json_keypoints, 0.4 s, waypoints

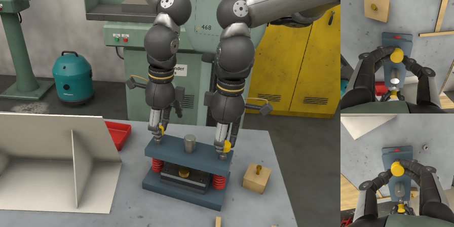R 597 -51 166, 0 -1 -100, -100 1 0, 20, tips 0 -18 143, 23 14 145, 0 20 146, -23 88 141. L 597 110 166, 0 -1 -100, 100 0 0, 20, tips 0 18 144, 23 -14 145, 0 -20 146, -23 -79 144. Base. Camera 1183 178 610, -80 -28 -53, -34 94 2
{"right": {"points": [597.4, -50.2, 286.2, 616.8, -51.0, 166.1, 577.0, -50.8, 166.3], "thumb": [0.0, -17.6, 143.2], "index": [23.0, 14.3, 144.9], "middle": [0.0, 19.8, 146.2], "ring": [-23.0, 87.7, 140.6]}, "left": {"points": [597.1, 110.5, 285.8, 616.8, 109.4, 165.8, 577.0, 109.6, 165.9], "thumb": [0.0, 17.8, 143.6], "index": [23.0, -14.2, 145.4], "middle": [0.0, -19.7, 146.5], "ring": [-23.0, -79.2, 144.4]}, "base": [0.0, 0.0, 0.000]}

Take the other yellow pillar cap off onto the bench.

{"right": {"points": [542.1, -9.3, 308.7, 553.9, -8.8, 188.6, 529.6, -11.1, 188.7], "thumb": [0.0, 2.6, 134.1], "index": [23.0, 0.9, 139.6], "middle": [0.0, -2.4, 137.9], "ring": [-23.0, 82.0, 143.5]}, "left": {"points": [525.6, 150.9, 309.4, 537.8, 151.4, 189.4, 513.4, 149.0, 189.5], "thumb": [0.0, -5.8, 132.6], "index": [23.0, 1.4, 138.9], "middle": [0.0, 5.0, 136.3], "ring": [-23.0, -77.3, 144.9]}, "base": [0.1, 0.0, 0.000]}
